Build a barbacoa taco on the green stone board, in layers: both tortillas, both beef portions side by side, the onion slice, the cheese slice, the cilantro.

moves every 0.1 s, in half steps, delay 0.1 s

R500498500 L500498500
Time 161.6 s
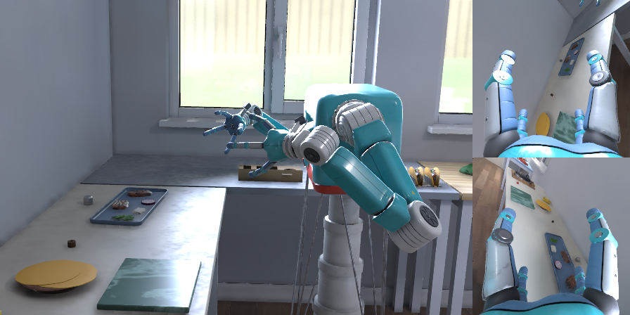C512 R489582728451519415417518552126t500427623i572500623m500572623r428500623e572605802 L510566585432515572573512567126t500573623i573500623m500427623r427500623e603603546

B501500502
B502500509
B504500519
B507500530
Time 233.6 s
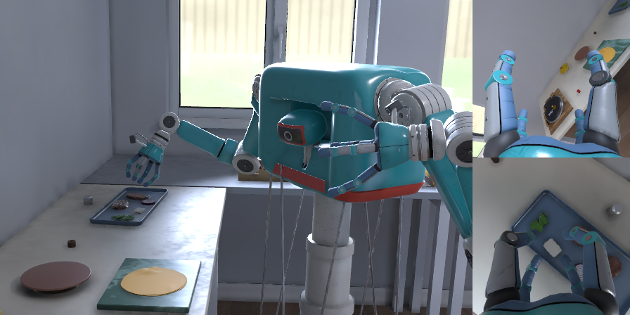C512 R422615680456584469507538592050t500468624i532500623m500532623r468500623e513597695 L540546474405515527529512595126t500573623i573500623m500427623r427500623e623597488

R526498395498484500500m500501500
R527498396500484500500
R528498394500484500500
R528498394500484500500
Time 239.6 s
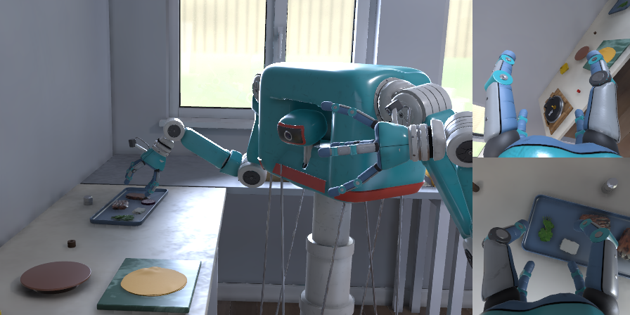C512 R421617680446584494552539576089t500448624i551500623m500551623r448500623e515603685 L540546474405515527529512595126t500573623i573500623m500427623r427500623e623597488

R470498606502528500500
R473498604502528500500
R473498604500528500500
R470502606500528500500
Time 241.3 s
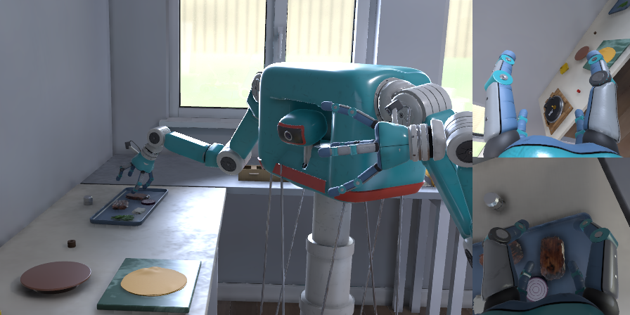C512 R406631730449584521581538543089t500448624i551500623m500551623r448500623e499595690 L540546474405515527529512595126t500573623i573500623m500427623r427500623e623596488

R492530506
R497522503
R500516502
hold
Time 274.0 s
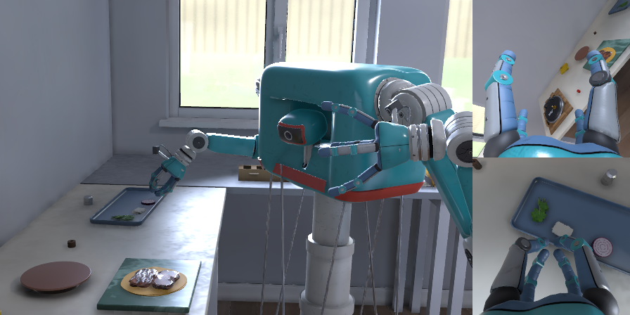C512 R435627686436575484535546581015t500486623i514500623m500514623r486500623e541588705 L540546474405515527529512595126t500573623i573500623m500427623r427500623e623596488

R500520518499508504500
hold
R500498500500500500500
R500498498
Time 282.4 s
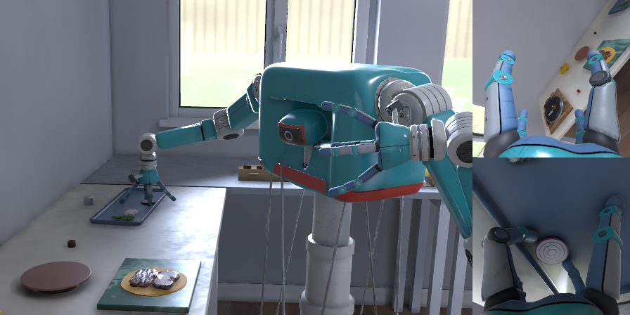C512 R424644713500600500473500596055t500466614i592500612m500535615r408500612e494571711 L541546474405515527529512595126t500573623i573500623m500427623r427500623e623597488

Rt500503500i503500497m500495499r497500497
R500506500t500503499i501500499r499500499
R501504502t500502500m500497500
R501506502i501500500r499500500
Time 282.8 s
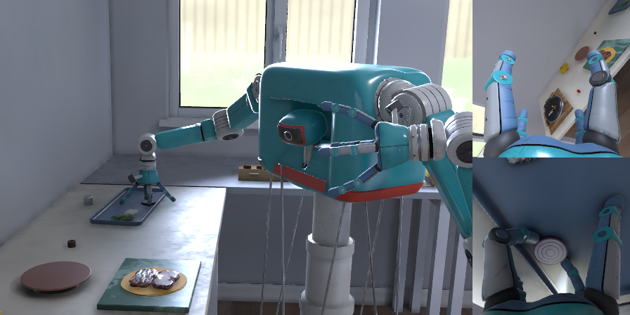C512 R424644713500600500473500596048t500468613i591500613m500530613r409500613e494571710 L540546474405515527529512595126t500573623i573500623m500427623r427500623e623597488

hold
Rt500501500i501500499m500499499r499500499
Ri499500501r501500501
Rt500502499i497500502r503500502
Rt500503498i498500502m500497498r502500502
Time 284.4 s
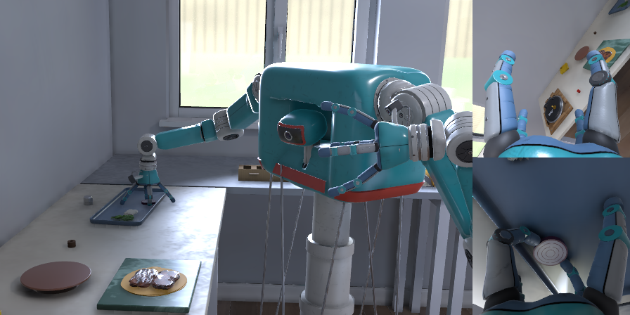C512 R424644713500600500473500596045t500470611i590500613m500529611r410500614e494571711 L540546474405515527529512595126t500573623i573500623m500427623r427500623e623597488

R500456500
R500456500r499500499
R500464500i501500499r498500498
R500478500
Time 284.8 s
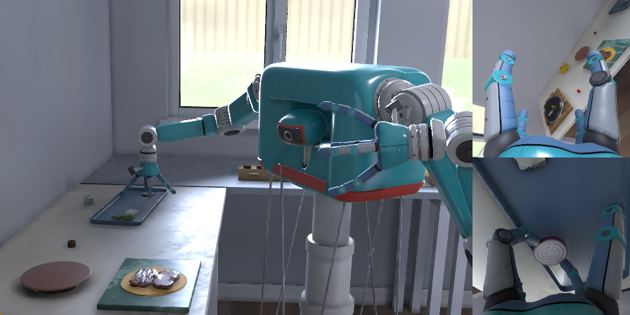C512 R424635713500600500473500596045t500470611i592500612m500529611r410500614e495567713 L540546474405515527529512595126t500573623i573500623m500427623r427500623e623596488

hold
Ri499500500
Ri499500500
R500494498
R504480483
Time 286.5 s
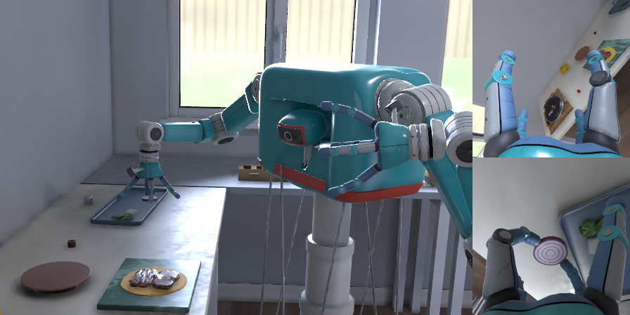C512 R435625653500600500473500596045t500470611i592500612m500529611r410500614e487576703 L540546474405515527529512595126t500573623i573500623m500427623r427500623e623597488

R521498390
R521496390e458528434
R521496390e452512437
R521498390498500500500e453512431
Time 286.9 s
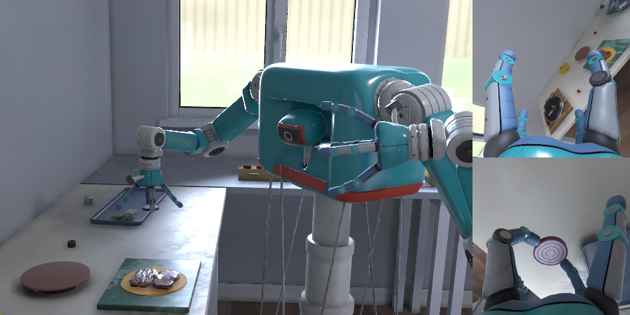C512 R440625629500600500473500596045t500470611i592500612m500529611r410500614e478582689 L540546474405515527529512595126t500573623i573500623m500427623r427500623e623597488

R520498392
R521498390
R521498390
R521498390
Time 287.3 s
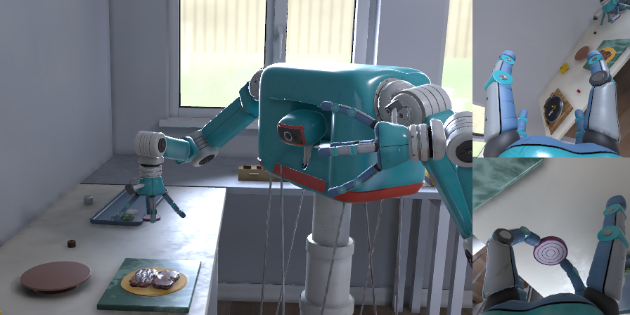C512 R444625605500600500473500596045t500470611i592500612m500529611r410500614e471587671 L540546474405515527529512595126t500573623i573500623m500427623r427500623e623597488

R521498390
R521496390
R523496390
R522498392e493492402
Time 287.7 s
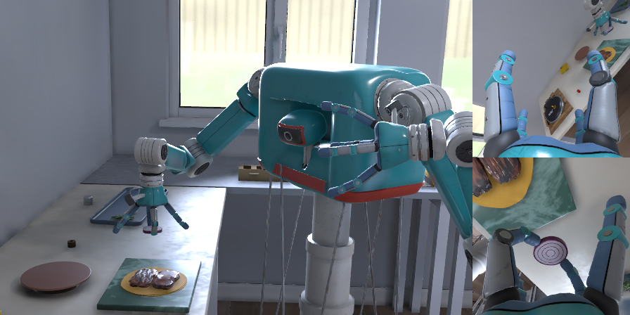C512 R448625581500600500473500596045t500470611i592500612m500529611r410500614e468589649 L540546474405515527529512595126t500573623i573500623m500427623r427500623e623597488

R522498392e497486401
R521498390e502484400
R520504392e508482399
R517524403e519486412
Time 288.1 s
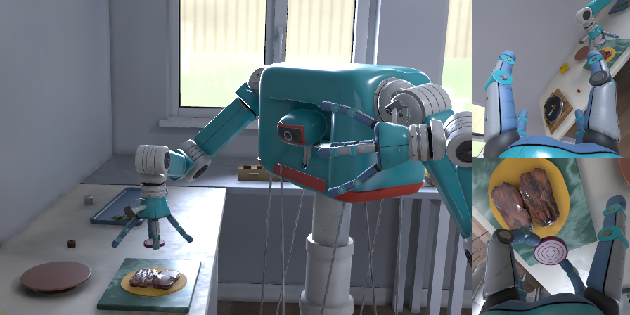C512 R453626558500600500473500596045t500470611i592500612m500529611r410500614e468585627 L540546474405515527529511595126t500573623i573500623m500427623r427500623e623597488

R517546422e531494425
R511552453e528502453
R505544479500500500500e518506478
R501526494t500500501i501500499m500500499
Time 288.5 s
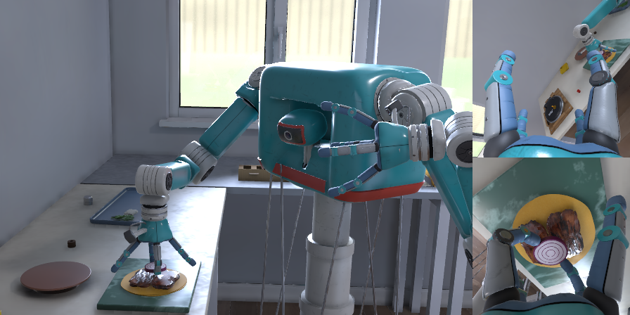C512 R455636546500600500473500596045t500470611i592500612m500529611r410500614e474585616 L540546474405515527529512595126t500573623i573500623m500427623r427500623e623597488

R500506500t500498502i503500498m500503502
R500492502t500496503i504500497m500505504
R501490502t500496503m500505504
R502492500
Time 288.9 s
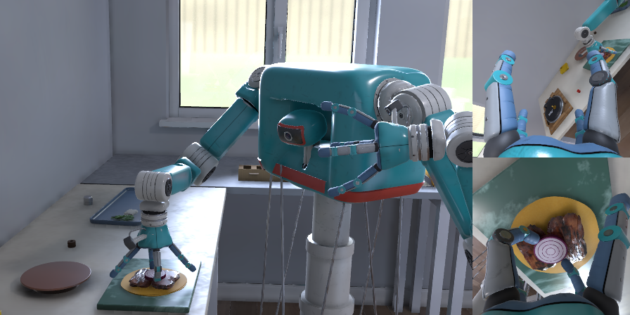C512 R455636546500600500473500596053t500467614i596500609m500534615r410500614e474585615 L540546474405515527529512595126t500573623i573500623m500427623r427500623e623597488

R500494500
hold
hold
hold
R501474504t500506496m500495496r494500495
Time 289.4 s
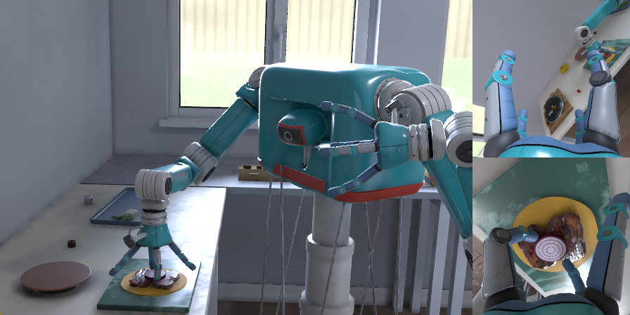C512 R455636546500600500473500596056t500466615i596500609m500535615r410500614e474585615 L540546474405515527529512595126t500573623i573500623m500427623r427500623e623597488

R497450512500498500500
R489440538500492500500m500495497
R482446568500484500500t500501499m500496499r497500497
R473466592500480500500m500496499
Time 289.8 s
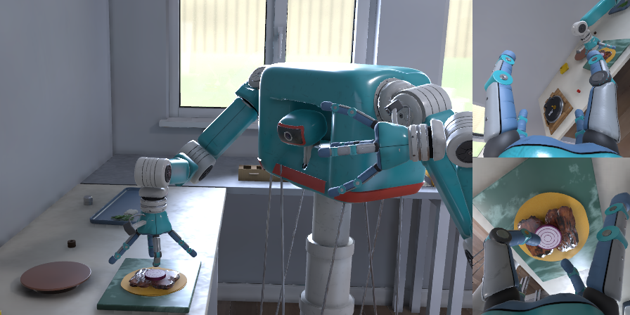C512 R453626551500600500469500595045t500471611i596500609m500530612r405500610e470585623 L540546474405515527529512595126t500573623i573500623m500427623r427500623e623597488

R471488604500480500500e476508597
R470498608500480500500t500502500e479504602
R468498605500478500500t500498501e477490603
R468498605500478500500t500501500m500495498r498500498e476478605
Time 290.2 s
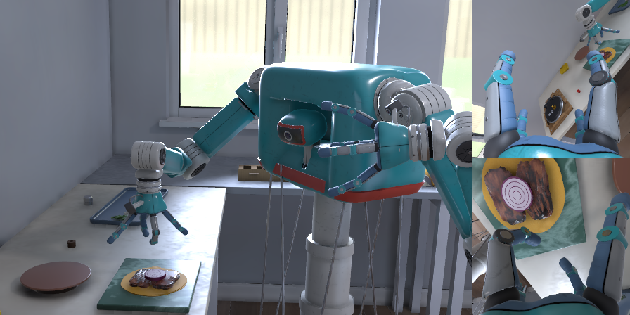C512 R447624573500600500455500589041t500472611i596500609m500527611r407500611e465585644 L540546474405515527529512595126t500573623i573500623m500427623r427500623e623597488

R470498606500480500500t500502500m500500501r497500497e487476604
R470498606500480498500m500501501
R470496606500480500500m500502501
R468498607502480500500
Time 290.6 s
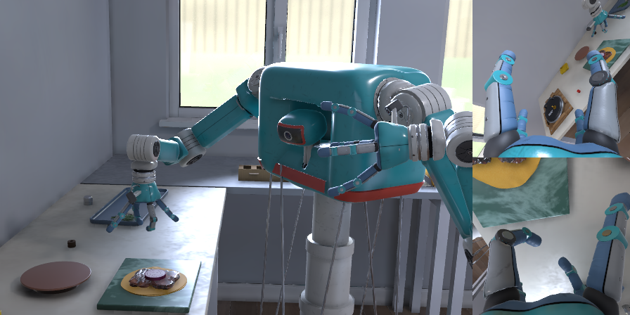C512 R440624596500600499441501581039t500473611i596500609m500526611r407500611e464580666 L540546474405515527529512595126t500573623i573500623m500427623r427500623e623596488

R468498607502480500500
R468498605500480500500
R470498606500480500500
R470498606500480500500
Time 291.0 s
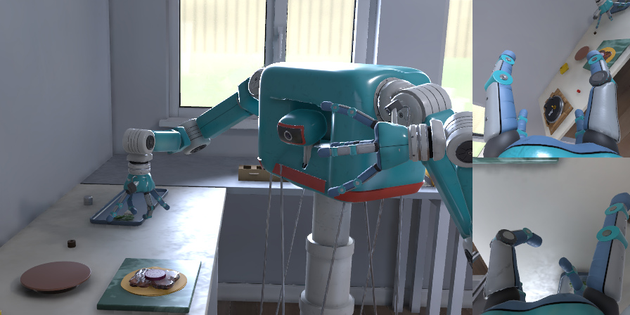C512 R433624619500600500430500571039t500473611i596500609m500526611r407500611e468574685 L540546474405515527529512595126t500573623i573500623m500427623r427500623e623596488

R470498606500480500500
R468498607500478500500
R468496607502478500500
R468496605502480500500
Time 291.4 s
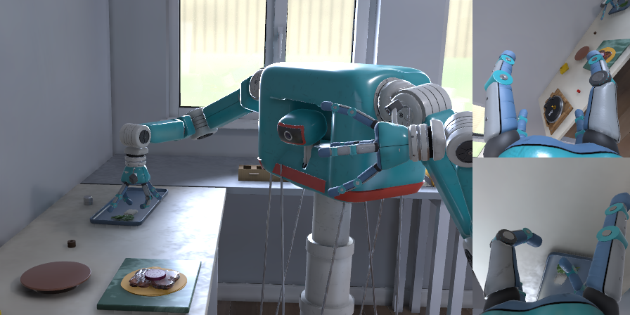C512 R425624645500600500418500558039t500473611i596500609m500527611r407500611e473565699 L540546474405515527529512595126t500573623i573500623m500427623r427500623e623596488

R470500606500480500500
R470508606500478500500
R471516602500478500500
R473534592502478500500
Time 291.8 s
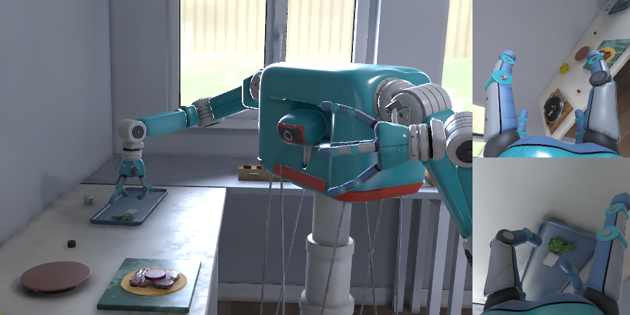C512 R420625665501600500411501546039t500473611i596500609m500527611r407500611e478558707 L540546474405515527529512595126t500573623i573500623m500427623r427500623e623596488

R476548581502480500500
R483550560500484500500
R489538536500488502500
R496520517
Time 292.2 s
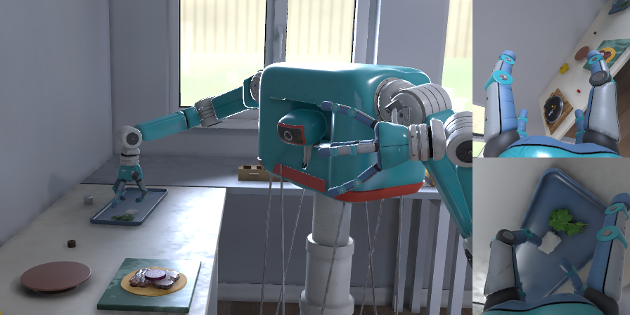C512 R415635680501600500406501534039t500473611i596500609m500527611r407500611e479561706 L540546474405515527529512595126t500573623i573500623m500427623r427500623e623596488

hold
hold
hold
R501514502
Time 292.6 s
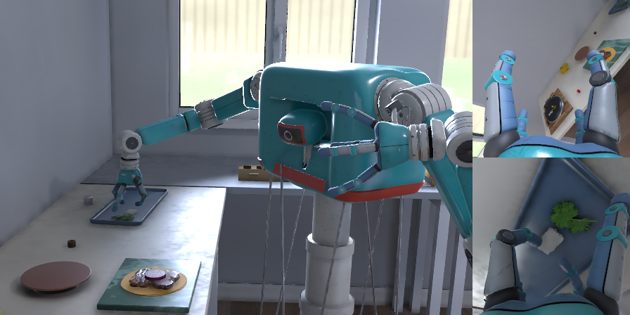C512 R415636682500600500405500533039t500473611i596500609m500527611r407500611e479561706 L540546474405515527529512595126t500573623i573500623m500427623r427500623e623596488

R505528505
R505534505
R503530505
R501522502
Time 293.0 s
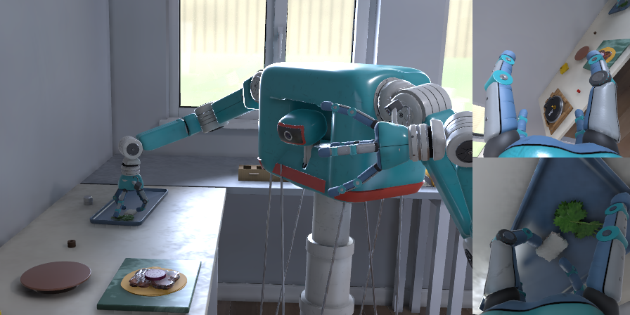C512 R415643683500600500405500533039t500473611i596500609m500527611r407500611e480565705 L540546474405515527529512595126t500573623i573500623m500427623r427500623e623596488

R500514500
R500506500
R502504500r498500498
hold
Rr497500497
R502502500t500504501m500496501r496500496
R502500500t500512500m500489500r497500497
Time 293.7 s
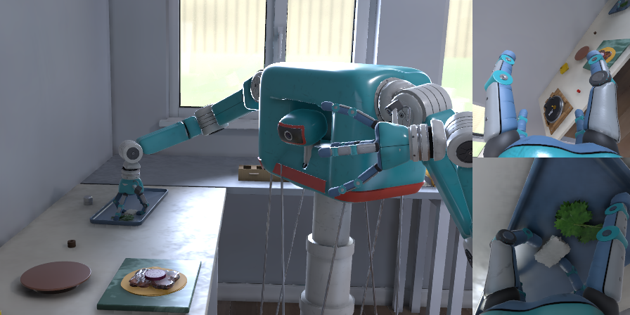C512 R415645683500600500405500533039t500474611i596500609m500526611r407500611e480566704 L540546474405515527529512595126t500573623i573500623m500427623r427500623e623596488

R502498500m500488500
R502496500t500500499m500497498r498500498
R502498500t500500499i498500501m500497498r499500499
Rt500501498i497500502m500496497r499500500
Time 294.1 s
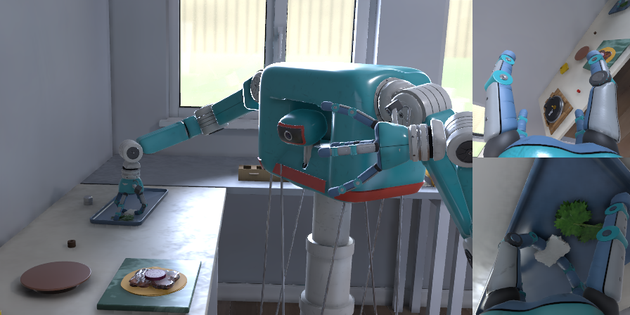C512 R415645683500600500405500533027t500480611i595500609m500521612r407500612e480566704 L540546474405515527529512595126t500573623i573500623m500427623r427500623e623596488

Rm500496499
Rr501500500
Ri501500499r502500501
Ri501500499r504500503
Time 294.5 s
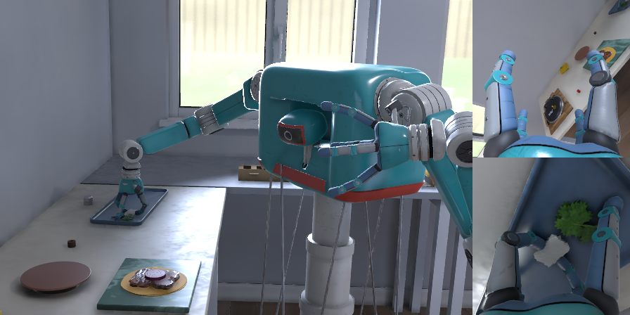C512 R415645683500600500405500533026t500480611i591500613m500520611r408500612e480566704 L540546474405515527529512595126t500573623i573500623m500427623r427500623e623596488

hold
hold
hold
Rr503500502
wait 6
R500492500
R500482500
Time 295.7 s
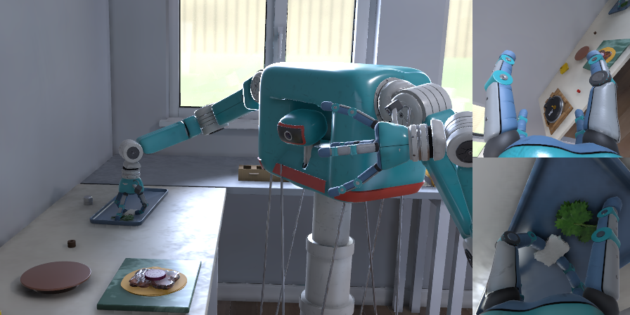C512 R415644683500600500405500533026t500480611i590500614m500520611r410500613e480565704 L540546474405515527529512595126t500573623i573500623m500427623r427500623e623596488

R500468500
R500458500
R502458500
R502464500
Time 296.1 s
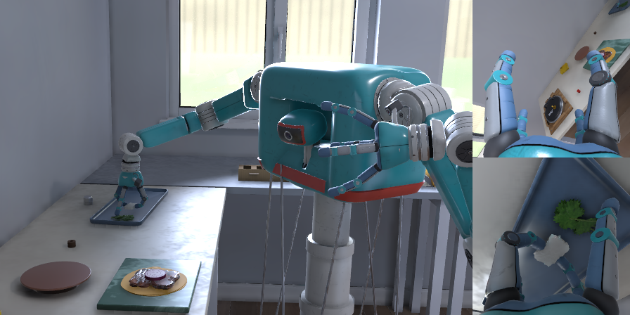C512 R416637683500600500405500533026t500480611i589500615m500520611r412500614e480561707 L540546474405515527529512595126t500573623i573500623m500427623r427500623e623596488

R500476500
hold
R500498500500500498500
hold
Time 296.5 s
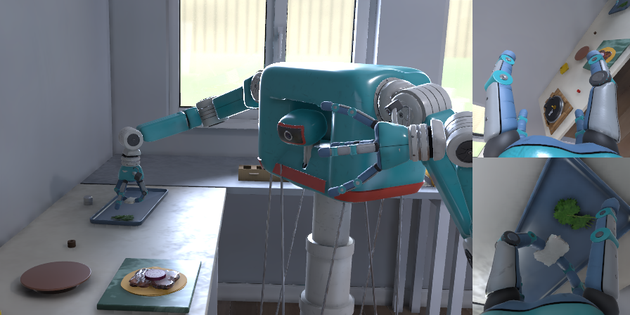C512 R415634683500600500405500533026t500480611i589500615m500520611r412500614e480560707 L540546474405515527529512595126t500573623i573500623m500427623r427500623e623596488

hold
R506482483
R511464464
R519454439
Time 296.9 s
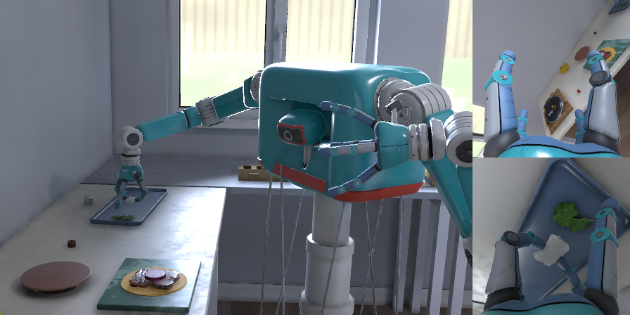C512 R416631679501600500405500533026t500480611i589500615m500520611r412500614e480559708 L540546474405515527529512595126t500573623i573500623m500427623r427500623e623596488

R524454419
R527466406
R529482398
R532492395
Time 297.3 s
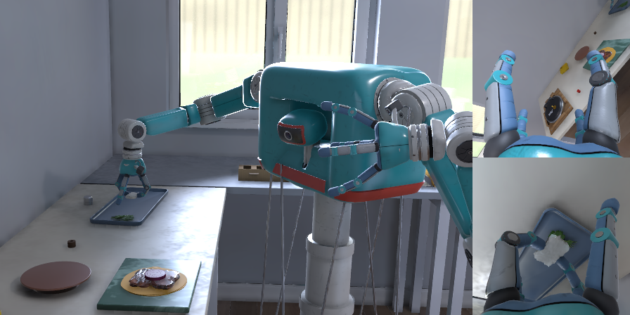C512 R422624660501600501405500533026t500480611i589500615m500520611r412500614e477560705 L540546474405515527529512595126t500573623i573500623m500427623r427500623e623596488

R532496395
R530498394
R530498394
R532498395
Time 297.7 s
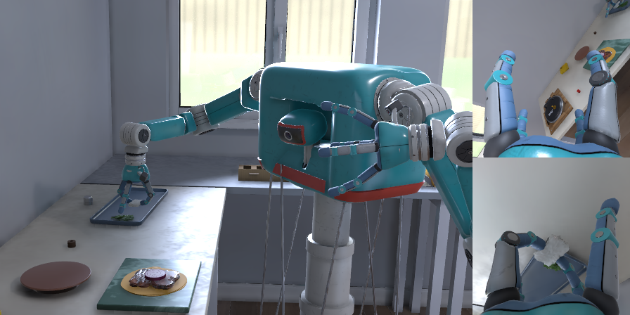C512 R429624637501600501405500533026t500480611i589500615m500520611r412500614e471567695 L540546474405515527529512595126t500573623i573500623m500427623r427500623e623596488

R531498396
R531498396
R530498394
R530498394
